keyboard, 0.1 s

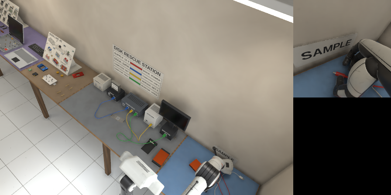R 760 1552 758, 1 94 35, 100 -1 -1, 21, tips 24 37 154, 24 97 156, 9 62 105, -14 57 94, -31 55 84. Base. Camera 1550, 8 73 68, 99 -11 0

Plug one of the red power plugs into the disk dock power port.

> x5 thumb 0 5 0 index 0 -5 -1
